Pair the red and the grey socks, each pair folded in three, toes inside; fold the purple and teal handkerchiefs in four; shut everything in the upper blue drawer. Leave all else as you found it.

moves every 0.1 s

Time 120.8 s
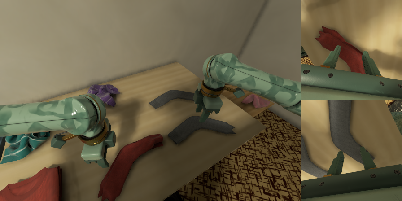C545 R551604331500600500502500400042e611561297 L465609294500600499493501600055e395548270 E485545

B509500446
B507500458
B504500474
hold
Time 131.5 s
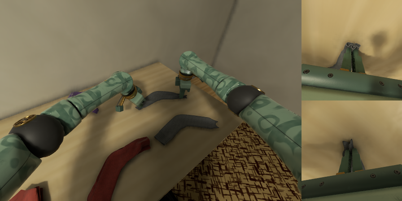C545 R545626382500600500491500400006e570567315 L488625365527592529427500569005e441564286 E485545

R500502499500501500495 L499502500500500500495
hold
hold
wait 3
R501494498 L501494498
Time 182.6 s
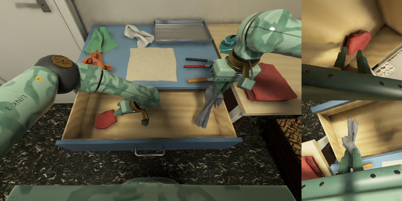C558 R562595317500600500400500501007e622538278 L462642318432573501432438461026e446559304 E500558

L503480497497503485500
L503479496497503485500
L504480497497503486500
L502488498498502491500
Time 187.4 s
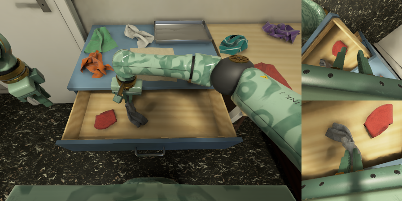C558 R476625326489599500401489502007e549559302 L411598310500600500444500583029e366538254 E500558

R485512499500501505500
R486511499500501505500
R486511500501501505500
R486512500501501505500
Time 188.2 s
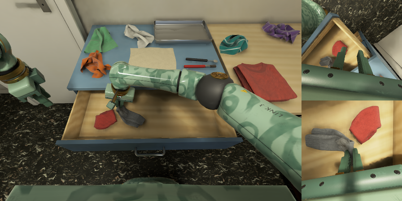C558 R464635326476597500403476504007e542567297 L411598310500600500443500583029e366538253 E500558

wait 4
R500499500 L500499499
hold
hold
hold
R504497499500502501500
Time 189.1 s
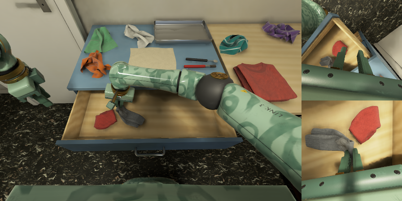C558 R464635326476597500403476504007e542567298 L411598310500600500443500582029e366538253 E500558

R508494498499503502500
R509493498499503503500
R510494498499503503500
R512498496499504505500
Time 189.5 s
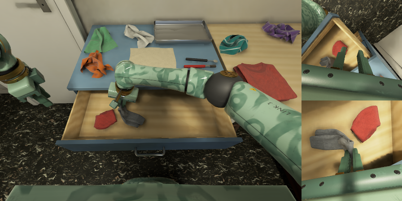C558 R467632325472596500404472509007e549567299 L411598310500600500443500582029e366538253 E500558

R514501494498505509500
R516503493497506510500
R516504493498505510500
R515507492498505511500
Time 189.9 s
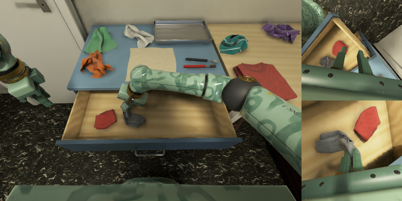C558 R474633323459591501410460517007e563572298 L411598310500600500443500582029e366538253 E500558

R514510492497506513500
R514512492496506513500
R514512492496506512500
R512513493496505512500
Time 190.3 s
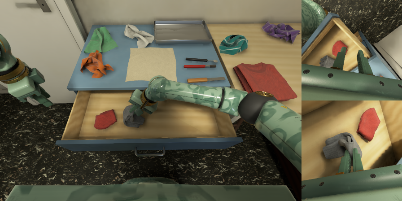C558 R480638319443582501421445528007e577581291 L411598310500600500443500582029e366538253 E500558

R510514494496505511500
R508513494497505510500
R508513495497504510500
R506512496497503509500
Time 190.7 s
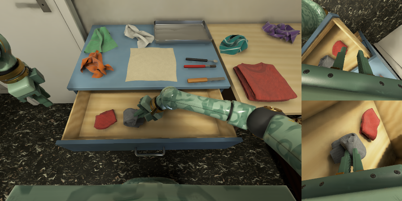C558 R484644317431572501433435536007e584587283 L411598310500600500443500582029e366538253 E500558

R504512497497503507500
R504512497497503506500
R504510497498502505500
R503506498499501503500
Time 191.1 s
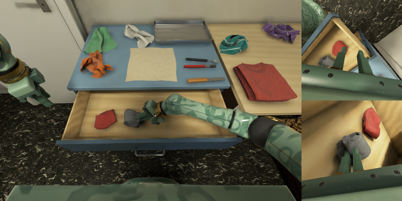C558 R486649316424565501441431541007e585592278 L411598310500600500443500582029e366538253 E500558

hold
hold
hold
R502501499
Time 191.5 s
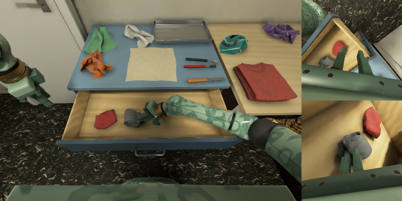C558 R486650316424565501441430541007e586592277 L411598310500600500443500582029e366538253 E500558

R504502499500500500505
R504500499
R502498499500500500508
R501497499
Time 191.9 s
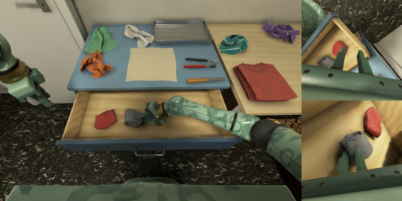C558 R488650315424565501441430541017e587592277 L411598310500600500443500583029e366538253 E500558

R502497500500500500509
R502497500
R503497500
R507496499
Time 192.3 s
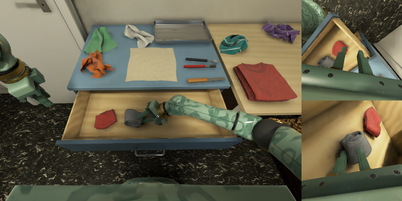C558 R489649315424565501441430541026e588591277 L411598310500600500443500583029e366538253 E500558

R511495499
R513496499
R514496499
R514496499
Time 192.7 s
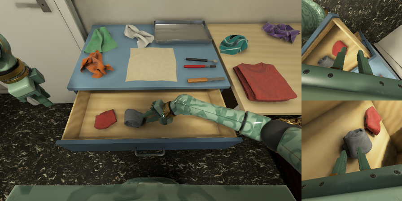C558 R495647315424565501441430541026e593590276 L411598310500600500443500583029e366538253 E500558

R512495500
R506491500501498494500
R501486501503496488500
R498485501503496486500
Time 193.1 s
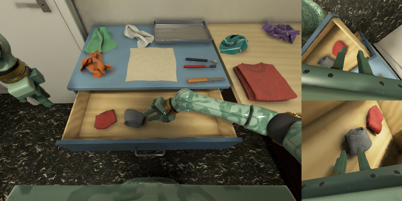C558 R497643315432573500432436537026e595586279 L411598310500600500443500582029e366538253 E500558

R498485502503496486500
R499484502503495486500
R499484502503495486500
R499484502503496485500
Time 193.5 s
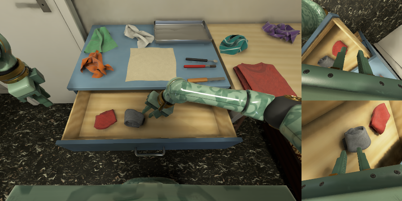C558 R496636316448586500418451530026e591578287 L411598310500600500443500583029e366538253 E500558

R499485502503496486500e484478522
R499490501501498492500
R500496500500499497500
hold
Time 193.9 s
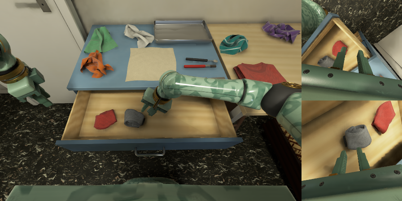C558 R496633317458591500413459527026e587572293 L411598310500600500444500583029e366537253 E500558

hold
R491503500500499494503
R484506500500499488505
R481507500500499486500
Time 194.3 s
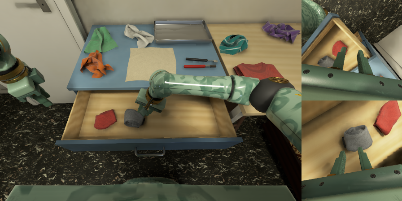C558 R492635317469595500408470526031e580570296 L411598310500600500443500582029e366537253 E500558

R482507500501498486500
R482506499501498485500
R482505499501498485505
R481506500501498486500
